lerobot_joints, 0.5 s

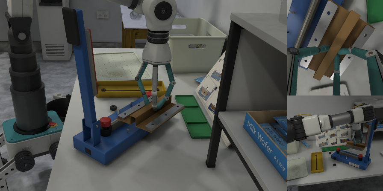R joints 75 109 -87 92 94 -74 50, 250 -786 846, -1 -2 -100, 39 -92 2, 15, tips 0 -21 199, 7 9 196, -6 9 196. Torso joints 314. Base. Camera -184 -1440 1282, 46 76 -45, 87 -50 4
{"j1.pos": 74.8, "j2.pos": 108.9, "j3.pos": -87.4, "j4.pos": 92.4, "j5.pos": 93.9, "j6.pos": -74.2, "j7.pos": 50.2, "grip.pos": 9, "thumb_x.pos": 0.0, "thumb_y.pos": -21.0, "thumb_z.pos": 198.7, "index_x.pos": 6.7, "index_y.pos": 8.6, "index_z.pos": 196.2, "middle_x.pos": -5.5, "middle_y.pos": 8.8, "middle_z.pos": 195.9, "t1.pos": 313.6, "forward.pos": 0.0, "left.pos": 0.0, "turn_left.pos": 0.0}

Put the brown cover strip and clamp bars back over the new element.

{"j1.pos": 74.1, "j2.pos": 117.6, "j3.pos": -88.7, "j4.pos": 113.5, "j5.pos": 90.8, "j6.pos": -71.6, "j7.pos": 62.6, "grip.pos": 0, "thumb_x.pos": 0.0, "thumb_y.pos": -5.5, "thumb_z.pos": 194.4, "index_x.pos": -1.3, "index_y.pos": -0.6, "index_z.pos": 191.9, "middle_x.pos": 1.2, "middle_y.pos": -0.9, "middle_z.pos": 192.3, "t1.pos": 314.2, "forward.pos": -0.1, "left.pos": -0.1, "turn_left.pos": 0.0}
